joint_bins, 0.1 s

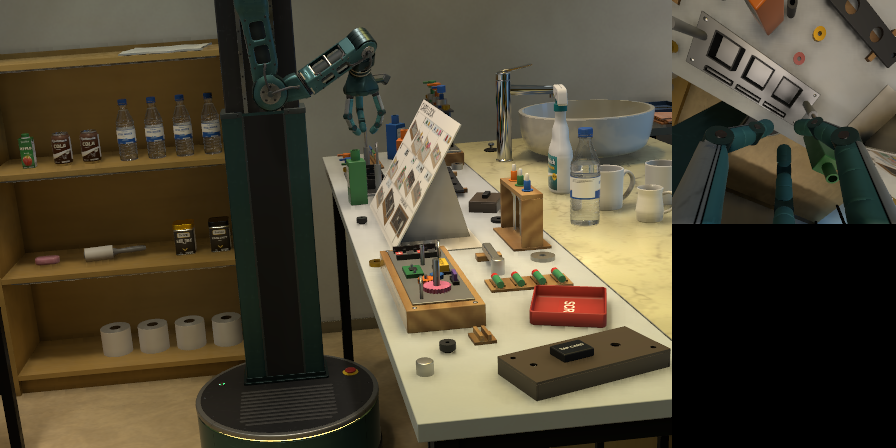R joints -91 -2 122 45 -113 108, 0 270 994, -2 3 -100, 100 6 -1, 29, tips 0 -23 152, 20 11 152, -20 11 152. Torso joints 827. Base. Camera 2360 29 1373, -96 6 -26, 8 99 -7

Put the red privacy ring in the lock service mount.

125 135 109 125 137 121 51 128 128 128 128 128 128 128 128 128 128 128 128 128
